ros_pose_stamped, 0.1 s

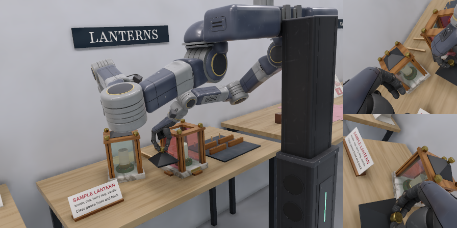R 418 157 181, 0 0 -100, 83 57 0, 13, tips 15 32 124, 24 61 125, 6 60 125, -10 41 57, -21 41 52. L 416 340 327, 0 0 -100, -85 52 0, 33, tips 15 -22 124, 23 -71 125, 6 -71 125, -10 -40 66, -21 -39 60. Base. Camera -504 792 591, 78 -59 -23, -62 -78 -8
right_pose: {position: {x: 0.4176, y: 0.1571, z: 0.1808}, orientation: {x: 0.466, y: 0.885, z: 0.001, w: 0.001}}
right_gripper: {position: 0.0132}
right_thumb: {thumb_x: 0.0149, thumb_y: 0.0322, thumb_z: 0.1239}
right_index: {index_x: 0.0235, index_y: 0.0606, index_z: 0.1252}
right_middle: {middle_x: 0.0057, middle_y: 0.0601, middle_z: 0.1251}
right_ring: {ring_x: -0.0102, ring_y: 0.0411, ring_z: 0.0571}
right_little: {little_x: -0.0214, little_y: 0.0407, little_z: 0.0518}
left_pose: {position: {x: 0.4157, y: 0.3399, z: 0.3272}, orientation: {x: 0.488, y: -0.873, z: 0.002, w: 0.001}}
left_gripper: {position: 0.0335}
left_thumb: {thumb_x: 0.0153, thumb_y: -0.0224, thumb_z: 0.1241}
left_index: {index_x: 0.0234, index_y: -0.0706, index_z: 0.1251}
left_middle: {middle_x: 0.0065, middle_y: -0.0712, middle_z: 0.1249}
left_ring: {ring_x: -0.0098, ring_y: -0.0397, ring_z: 0.0663}
left_little: {little_x: -0.0211, little_y: -0.0394, little_z: 0.0599}
base: {forward: 0.0000, left: 0.0000, turn_left: 0.000}

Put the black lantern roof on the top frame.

right_pose: {position: {x: 0.4199, y: 0.1521, z: 0.2299}, orientation: {x: 0.462, y: 0.887, z: 0.001, w: 0.001}}
right_gripper: {position: 0.0002}
right_thumb: {thumb_x: 0.0167, thumb_y: 0.0505, thumb_z: 0.1179}
right_index: {index_x: 0.0222, index_y: 0.0524, index_z: 0.1223}
right_middle: {middle_x: 0.0055, middle_y: 0.0521, middle_z: 0.1215}
right_ring: {ring_x: -0.0101, ring_y: 0.0421, ring_z: 0.0561}
right_little: {little_x: -0.0210, little_y: 0.0407, little_z: 0.0517}
left_pose: {position: {x: 0.4157, y: 0.3399, z: 0.3274}, orientation: {x: 0.488, y: -0.873, z: 0.002, w: 0.001}}
left_gripper: {position: 0.0336}
left_thumb: {thumb_x: 0.0152, thumb_y: -0.0226, thumb_z: 0.1241}
left_index: {index_x: 0.0243, index_y: -0.0707, index_z: 0.1248}
left_ring: {ring_x: -0.0098, ring_y: -0.0397, ring_z: 0.0659}
left_little: {little_x: -0.0209, little_y: -0.0394, little_z: 0.0599}
base: {forward: -0.0001, left: 0.0000, turn_left: 0.000}
